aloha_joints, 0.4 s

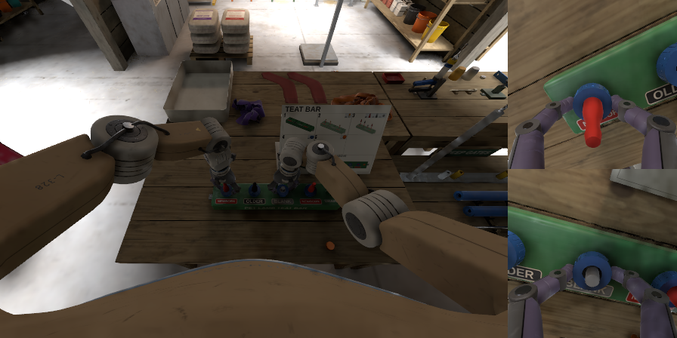R joints 34 -6 -21 50 -47 -81 145, 417 -112 74, -1 0 -100, 21 -98 0, 39, tips 0 -28 146, 0 27 146. L joints 70 -7 -118 42 -58 4 -149, 418 108 75, -1 0 -100, -40 -92 0, 39, tips 0 28 146, 0 -27 146. Torso joints 703. Base. Head 0 57. Camera 86 0 739, 54 0 -84, 0 -100 0
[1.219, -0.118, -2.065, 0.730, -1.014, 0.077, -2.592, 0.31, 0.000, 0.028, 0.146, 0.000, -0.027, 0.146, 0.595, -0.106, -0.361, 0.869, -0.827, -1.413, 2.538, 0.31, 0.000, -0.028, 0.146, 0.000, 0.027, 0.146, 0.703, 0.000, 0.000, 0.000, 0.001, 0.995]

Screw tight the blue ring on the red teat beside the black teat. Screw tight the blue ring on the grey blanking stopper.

[1.219, -0.111, -2.057, 0.741, -1.014, 0.060, -2.575, 0.33, 0.000, 0.031, 0.146, 0.000, -0.030, 0.146, 0.591, -0.103, -0.368, 0.880, -0.828, -1.410, 2.535, 0.32, 0.000, -0.031, 0.146, 0.000, 0.029, 0.146, 0.703, 0.000, 0.000, 0.000, 0.000, 0.994]
